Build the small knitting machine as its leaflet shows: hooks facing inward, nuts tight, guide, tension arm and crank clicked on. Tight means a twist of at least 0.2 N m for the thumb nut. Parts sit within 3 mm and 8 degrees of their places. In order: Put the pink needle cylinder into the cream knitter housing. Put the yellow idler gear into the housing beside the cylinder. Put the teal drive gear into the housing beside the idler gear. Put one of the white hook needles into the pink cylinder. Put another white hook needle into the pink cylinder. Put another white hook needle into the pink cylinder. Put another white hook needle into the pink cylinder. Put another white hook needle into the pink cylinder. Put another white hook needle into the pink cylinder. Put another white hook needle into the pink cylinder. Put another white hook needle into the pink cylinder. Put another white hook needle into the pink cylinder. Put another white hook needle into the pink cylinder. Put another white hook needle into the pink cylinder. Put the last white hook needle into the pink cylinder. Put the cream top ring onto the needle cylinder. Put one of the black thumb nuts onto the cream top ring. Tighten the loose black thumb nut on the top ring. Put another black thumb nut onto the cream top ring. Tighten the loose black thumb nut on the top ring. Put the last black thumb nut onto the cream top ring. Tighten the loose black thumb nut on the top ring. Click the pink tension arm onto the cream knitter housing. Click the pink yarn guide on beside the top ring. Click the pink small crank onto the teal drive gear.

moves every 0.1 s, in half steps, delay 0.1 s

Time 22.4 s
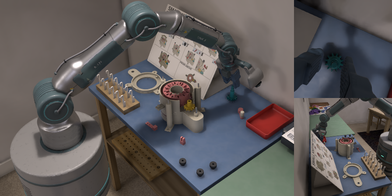C539 R577776593526594524568500427032e483666549

R496548501
R496538503
R494526503
R494512503
hold
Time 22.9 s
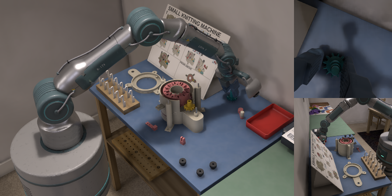C539 R576787593526594523567500425032e486672551

hold
R498496500500500500468
hold
hold
hold
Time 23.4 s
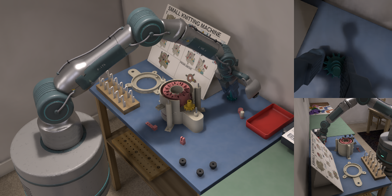C539 R576788594526594523567500425022e486672551

hold
hold
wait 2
R491474495500494500500
R482450489500486500500
R461436467500466500500
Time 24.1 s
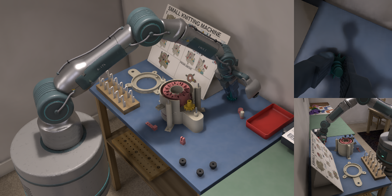C539 R576787593526594523568500427016e485671551

R439442444500446500500
R425442432500432500500
R419442429500426502500
R416442428498426502500
R418442427498426502500
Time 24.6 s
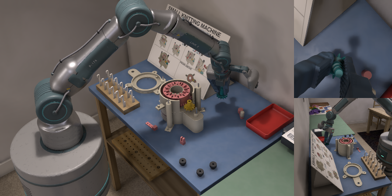C539 R561772580513594532594498467016e477655539

R416442426498426502500
R416444426498424502500
R418450425498426502500
R425462428499432504500
R444490448499448504500
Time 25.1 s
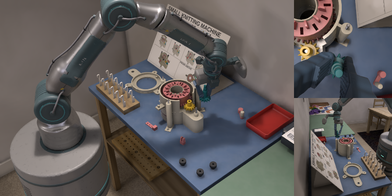C539 R539758561491594532594498533016e467643529

R465516467498468502500
R482520487498486502500
hold
R496496499500498500500
hold
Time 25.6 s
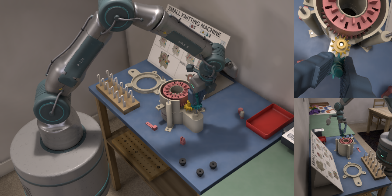C539 R531759553481594528583500556016e466642527

hold
R496506503502502498500
R496516503
R496522501
R498522500
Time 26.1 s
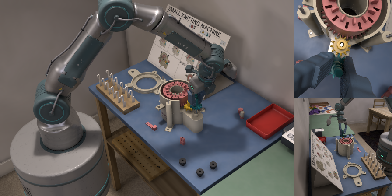C539 R531761553482594529583499556016e467642526

R496514501
R496504501
hold
hold
R496504501
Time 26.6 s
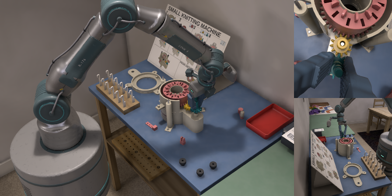C539 R531764553482594529583498556016e468644527

R496512501
R498516500
R498514500
hold
hold
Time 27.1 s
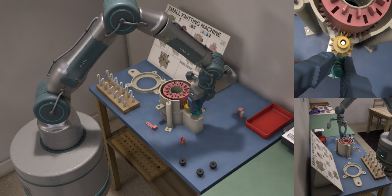C539 R531767553482594529583499556016e470645527

hold
R496498501502500500510
R498498500
hold
hold
hold
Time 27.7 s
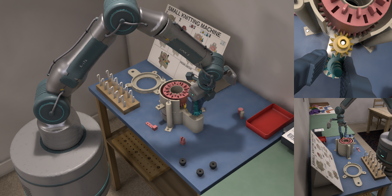C539 R531768553482594530583498556026e470645527

hold
R498468500
R498438500
R496416501
R485416506498500498497
R452442527495500497500
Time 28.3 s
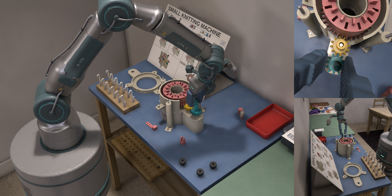C539 R531760553482594530583498556026e465641526

R415476551493500495500
R396502562491498495500
R392510563491498493500
R392514561491500493500
R392512561491500495500
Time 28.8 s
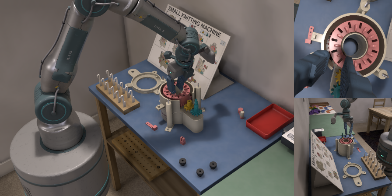C539 R511752566487596523582498557023e447630531

R392514561491498495500
R392516563491498495500
R392516561491500495500
R394516560491500495500
R394518560491500495500
